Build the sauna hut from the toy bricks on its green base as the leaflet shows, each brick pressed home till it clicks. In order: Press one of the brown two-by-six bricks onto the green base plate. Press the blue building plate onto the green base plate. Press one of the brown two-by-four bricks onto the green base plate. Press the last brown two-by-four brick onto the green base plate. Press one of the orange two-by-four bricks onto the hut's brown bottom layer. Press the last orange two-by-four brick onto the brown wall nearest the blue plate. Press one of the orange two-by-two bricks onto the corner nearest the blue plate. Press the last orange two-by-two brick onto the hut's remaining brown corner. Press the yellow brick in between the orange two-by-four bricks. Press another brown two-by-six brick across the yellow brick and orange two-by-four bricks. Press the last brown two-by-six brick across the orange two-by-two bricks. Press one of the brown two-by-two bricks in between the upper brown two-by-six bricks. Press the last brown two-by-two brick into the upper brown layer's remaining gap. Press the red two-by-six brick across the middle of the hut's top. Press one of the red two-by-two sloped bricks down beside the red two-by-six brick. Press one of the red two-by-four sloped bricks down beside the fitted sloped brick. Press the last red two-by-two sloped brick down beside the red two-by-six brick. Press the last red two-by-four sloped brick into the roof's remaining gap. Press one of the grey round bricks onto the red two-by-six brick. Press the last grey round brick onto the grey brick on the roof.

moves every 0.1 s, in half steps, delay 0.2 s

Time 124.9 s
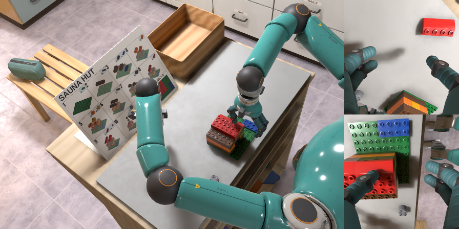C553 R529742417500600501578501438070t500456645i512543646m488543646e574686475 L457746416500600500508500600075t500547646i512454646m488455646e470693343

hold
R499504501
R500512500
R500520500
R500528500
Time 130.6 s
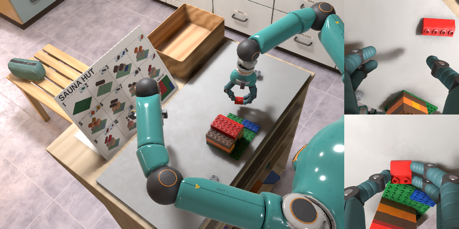C553 R528753455491600498593508463025t500477644i512520646m488520646e598699492 L457746416500600500508500600075t500547646i512454646m488455646e470693343

R478472474494578494500
R478472474494578494500e465472478
R478470471494576494500
R479470472497576494500
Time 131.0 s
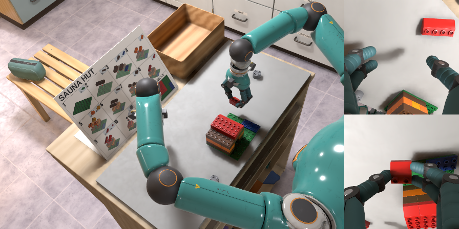C553 R523746449494600498557501418025t500477644i512520646m488520646e590695488 L457746416500600500508500600075t500547646i512454646m488455646e470693343

R478474474497576494500
R478476474497578494500e471472475
R479480472498578493500
R478484471500578494500
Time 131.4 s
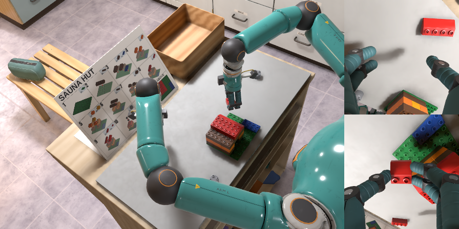C553 R519740443498600497502497400025t500477644i512520646m488520646e583689482 L457746416500600500508500600075t500547646i512454646m488455646e470693343

R479494472500578494500
R478494474500576494500
R478498474500576494500e474482472
R479498472501576496500e475480471
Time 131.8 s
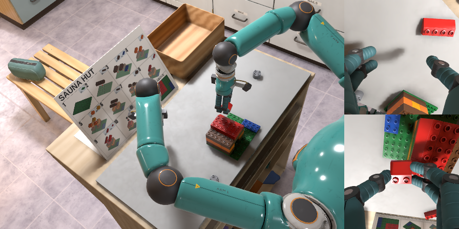C553 R514738436501600497445498416025t500477644i512520646m488520646e576686477 L457746416500600500508500600075t500547646i512454646m488455646e470693343

R479498472503578494500e477484472
R479500472503578494500e472484468
R478502471503578494500e475484468
R478502474503576494500e477488470
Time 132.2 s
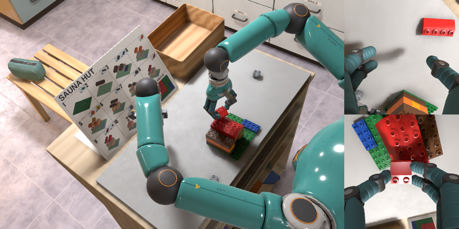C553 R509737430504600496408502461025t500477644i512520646m488520646e570682470 L457745416500600500508500600075t500547646i512454646m488455646e470693343

R478500474506576494500e478488468
R479500472506576494500e475484462
R479500472506576494500
R480502475506572494500
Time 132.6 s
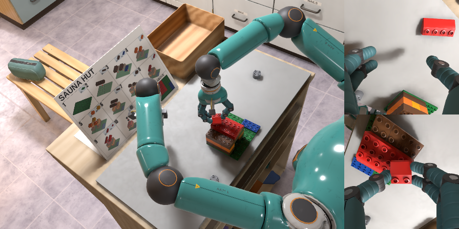C553 R504737424507600496402508519025t500477644i512520646m488520646e564679462 L457746416500600500508500600075t500547646i512454646m488455646e470693343

R485502481504558496500
R491502486503538497500
R496506493503520500500
R497510497
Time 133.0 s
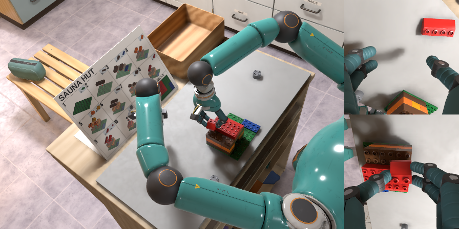C553 R501738420509599495420510559025t500477644i512520646m488520646e561678457 L457746416500600500508500600075t500547646i512454646m488455646e470693343

R499506501500500500500
hold
hold
R500500500
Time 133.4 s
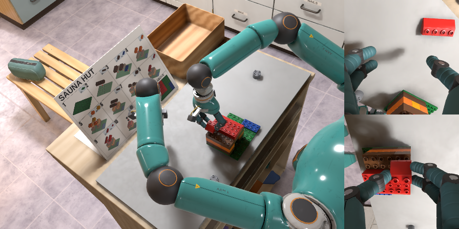C553 R500739419509599496421510561025t500477644i512520646m488520646e560678456 L457746416500600500508500600075t500547646i512454646m488455646e470693343

R501502499
R500506497500500503500
R501512496500502508500
R503518497
R503522500e503500503
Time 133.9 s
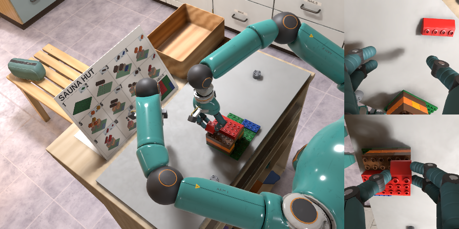C553 R500740419506600496421507561025t500478644i512520646m488520646e561678457 L457746416500600500508500600075t500547646i512454646m488455646e470693343

R499520501e499500499
R501514501e499504501
R501510501e500508506
R501510501e499508504
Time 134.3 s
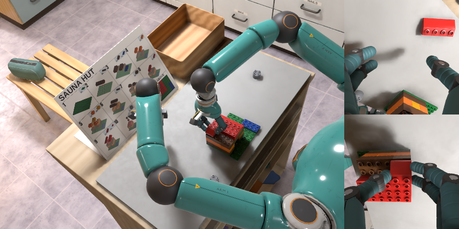C553 R501744419505600496422507562025t500478644i512520646m488520646e561679458 L457746416500600500508500600075t500547646i512454646m488455646e470693343

hold
hold
hold
R500508500
R500514500501500501500
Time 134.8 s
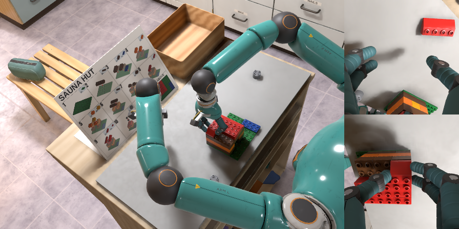C553 R501745419505600496421507562025t500478644i512520646m488520646e561679458 L457746416500600500508500600075t500547646i512454646m488455646e470693343

R500520500
R500522500
R500518500
hold
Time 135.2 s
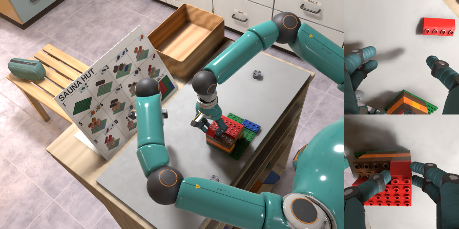C553 R501747419504600496421506562025t500478644i512520646m488520646e561680459 L457746416500600500508500600075t500547646i512454646m488455646e470693343

hold
R500508500t500512496i500490497m500490497 L497500503
R500500500500500497500t500501500i500499500m500499500 L496500504
R500498500t500499500i500501500m500501500 L496498507
R500496500t500498500i500502500m500502500 L496498510503500500500
R500486500t500497500i500503500m500503500 L496500513
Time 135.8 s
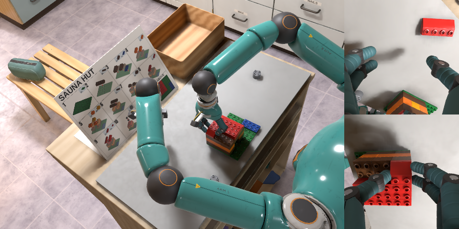C553 R501746419505600496421507561028t500476644i512521646m488521646e561680458 L457746417500600500508500600075t500547646i512454646m488455646e470693344

R501472501t500497500i500504500m500504500 L493502516503500500500
R509460514i500504500 L491504519
R519456532500498500500t500499500m500503500e532474519 L489504520503500500500
R540470563499494501500t500499501i500502500e552478544 L489506523504500501500
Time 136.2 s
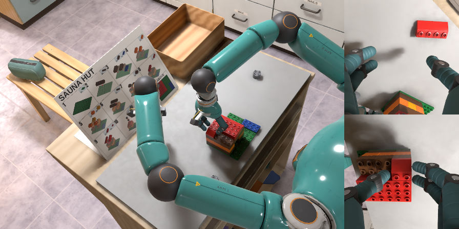C553 R501742419505600496421507562035t500473645i512525646m488525646e562678459 L456746420500600502508498600075t500547646i512454646m488455646e471694347

R560490587501492501500 L489508526504500501500
R569506601501492501500m500501500 L488512527503500500500
R571510606501490501500 L488514527504500498500
R572512604501490501500e592510563 L488516524506500500500
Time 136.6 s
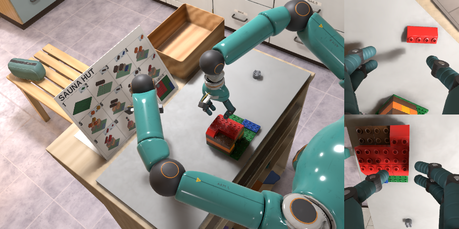C553 R512737435504600497419505558038t500472645i512528646m488527647e577675472 L453747425500600504508496600075t500547646i512454646m488455646e472696351

R571512603501490501500t500499500e596508553 L488518522
R572512604501490501500e595516546 L489518520503500500500
R571512606501490501500e594522540 L491518519503500500500
R569516604501492501500e591524531 L493514516
